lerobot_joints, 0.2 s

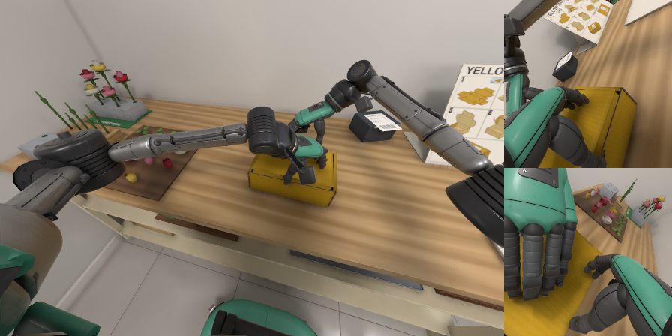R joints 84 14 -61 50 99 -85 -62, 593 -20 932, -7 2 -100, -9 100 3, 77, tips 15 1 125, 28 94 125, 6 93 125, -10 41 66, -21 39 60. L joints 81 39 -77 119 51 -60 33, 474 -32 931, 15 -7 -99, -65 74 -15, 96, tips 11 8 122, 22 -100 125, 4 -106 125, -13 -107 122, -28 -104 102. Torso joints 224. Base. Camera 148 21 1274, 66 19 -72, 24 -97 -4
{"right_j1.pos": 84.1, "right_j2.pos": 14.2, "right_j3.pos": -61.0, "right_j4.pos": 50.4, "right_j5.pos": 98.9, "right_j6.pos": -85.4, "right_j7.pos": -62.3, "right_grip.pos": 80, "right_thumb_x.pos": 15.2, "right_thumb_y.pos": 1.2, "right_thumb_z.pos": 124.8, "right_index_x.pos": 27.5, "right_index_y.pos": 93.6, "right_index_z.pos": 125.0, "right_middle_x.pos": 5.7, "right_middle_y.pos": 92.6, "right_middle_z.pos": 124.9, "right_ring_x.pos": -9.7, "right_ring_y.pos": 40.6, "right_ring_z.pos": 66.1, "right_little_x.pos": -20.9, "right_little_y.pos": 39.4, "right_little_z.pos": 59.8, "left_j1.pos": 80.5, "left_j2.pos": 38.7, "left_j3.pos": -77.2, "left_j4.pos": 118.7, "left_j5.pos": 51.3, "left_j6.pos": -59.9, "left_j7.pos": 33.4, "left_grip.pos": 100, "left_thumb_x.pos": 11.5, "left_thumb_y.pos": 7.8, "left_thumb_z.pos": 122.2, "left_index_x.pos": 21.7, "left_index_y.pos": -100.4, "left_index_z.pos": 125.5, "left_middle_x.pos": 4.3, "left_middle_y.pos": -105.9, "left_middle_z.pos": 125.3, "left_ring_x.pos": -12.8, "left_ring_y.pos": -106.5, "left_ring_z.pos": 121.9, "left_little_x.pos": -28.1, "left_little_y.pos": -104.3, "left_little_z.pos": 102.2, "t1.pos": 223.6, "forward.pos": 0.0, "left.pos": 0.0, "turn_left.pos": 0.0}

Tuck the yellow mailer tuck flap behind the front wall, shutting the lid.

{"right_j1.pos": 85.0, "right_j2.pos": 13.9, "right_j3.pos": -60.9, "right_j4.pos": 50.4, "right_j5.pos": 98.9, "right_j6.pos": -86.4, "right_j7.pos": -61.8, "right_grip.pos": 80, "right_thumb_x.pos": 15.3, "right_thumb_y.pos": 1.1, "right_thumb_z.pos": 124.8, "right_index_x.pos": 25.6, "right_index_y.pos": 92.6, "right_index_z.pos": 126.0, "right_middle_x.pos": 6.0, "right_middle_y.pos": 92.3, "right_middle_z.pos": 125.9, "right_ring_x.pos": -9.7, "right_ring_y.pos": 40.6, "right_ring_z.pos": 66.1, "right_little_x.pos": -20.6, "right_little_y.pos": 39.4, "right_little_z.pos": 59.9, "left_j1.pos": 79.9, "left_j2.pos": 37.1, "left_j3.pos": -78.8, "left_j4.pos": 119.0, "left_j5.pos": 46.9, "left_j6.pos": -62.8, "left_j7.pos": 36.7, "left_grip.pos": 99, "left_thumb_x.pos": 13.5, "left_thumb_y.pos": 10.8, "left_thumb_z.pos": 123.2, "left_index_x.pos": 21.7, "left_index_y.pos": -94.4, "left_index_z.pos": 126.5, "left_middle_x.pos": 4.3, "left_middle_y.pos": -105.5, "left_middle_z.pos": 125.2, "left_ring_x.pos": -12.7, "left_ring_y.pos": -106.5, "left_ring_z.pos": 121.9, "left_little_x.pos": -28.0, "left_little_y.pos": -103.8, "left_little_z.pos": 102.9, "t1.pos": 223.6, "forward.pos": -0.1, "left.pos": 0.1, "turn_left.pos": 0.0}
